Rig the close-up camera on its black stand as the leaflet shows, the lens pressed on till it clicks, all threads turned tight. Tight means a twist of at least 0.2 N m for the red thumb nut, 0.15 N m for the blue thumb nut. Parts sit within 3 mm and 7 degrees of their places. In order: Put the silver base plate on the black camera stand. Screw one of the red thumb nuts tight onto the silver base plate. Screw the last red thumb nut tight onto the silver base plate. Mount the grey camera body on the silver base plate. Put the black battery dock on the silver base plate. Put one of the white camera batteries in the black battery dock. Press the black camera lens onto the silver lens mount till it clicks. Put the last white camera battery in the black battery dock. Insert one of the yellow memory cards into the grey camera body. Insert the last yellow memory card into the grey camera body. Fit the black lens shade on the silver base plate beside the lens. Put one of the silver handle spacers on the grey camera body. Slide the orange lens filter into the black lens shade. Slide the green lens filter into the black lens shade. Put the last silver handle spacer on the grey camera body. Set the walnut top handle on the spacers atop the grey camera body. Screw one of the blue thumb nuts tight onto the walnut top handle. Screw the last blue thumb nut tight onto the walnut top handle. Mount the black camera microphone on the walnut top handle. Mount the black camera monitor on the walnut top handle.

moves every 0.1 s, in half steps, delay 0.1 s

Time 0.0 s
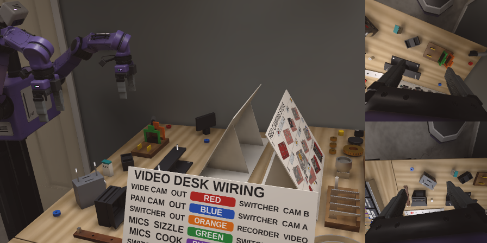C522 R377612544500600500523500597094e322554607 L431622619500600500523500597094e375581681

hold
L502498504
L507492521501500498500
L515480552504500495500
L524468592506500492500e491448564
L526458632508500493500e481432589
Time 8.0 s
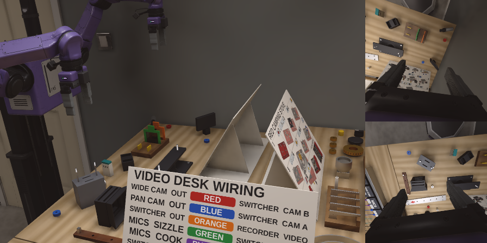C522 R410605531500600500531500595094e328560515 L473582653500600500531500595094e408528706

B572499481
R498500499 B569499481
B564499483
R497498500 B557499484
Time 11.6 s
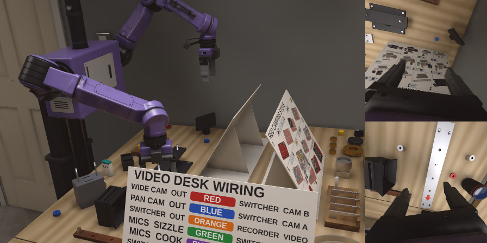C522 R467660499499600500600501499080e391565501 L517613625500600500539500592094e463533684

R538614484500556497500e571556517
R527594488500538497500
R515576494500522497500
R505550496
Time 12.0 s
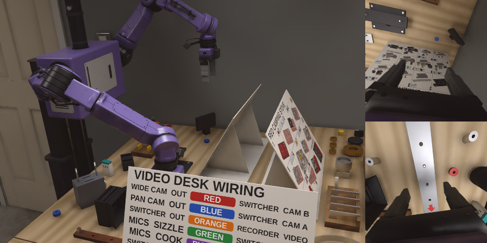C522 R473680496500600500595501469080e405575504 L517613625500600500539500592094e463533684

R500526500498502499500
R500508500
hold
hold
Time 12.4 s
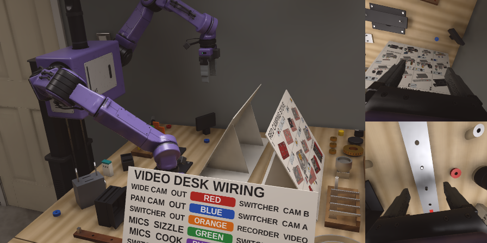C522 R473683496500600500595500468080e407577504 L517613625500600500539500592094e463533684

R499518502
R499536502
R498552503
R499554502
R499544502
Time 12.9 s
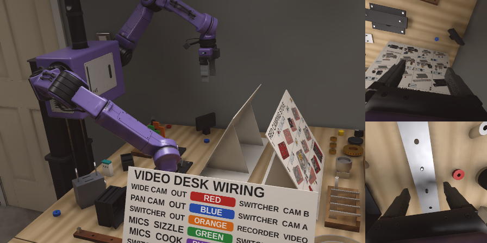C522 R473689496500600500595500468080e409581505 L517613625500600500539500592094e463533684

R500532500e504524501
R500518500
hold
hold
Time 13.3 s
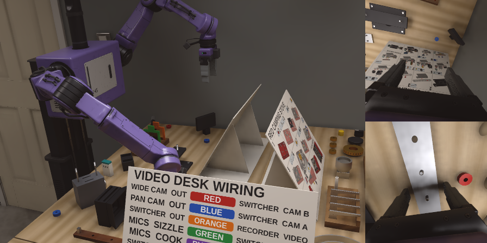C522 R473694496500600500595500468080e410584505 L517613625500600500539500592094e463533684

hold
R500500500500500500460
R500498500500500500460
R500498500500500500460
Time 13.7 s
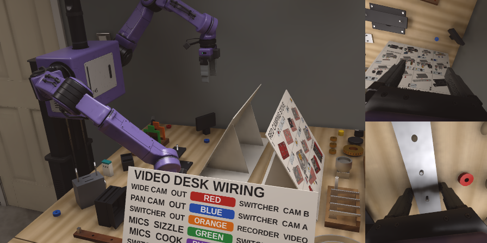C522 R473695496500600500595500468056e410584505 L517613625500600500539500592094e463533684

R500498500500500500490
R500494500500500500490
R500474500500500500490
R500444500
R502404501
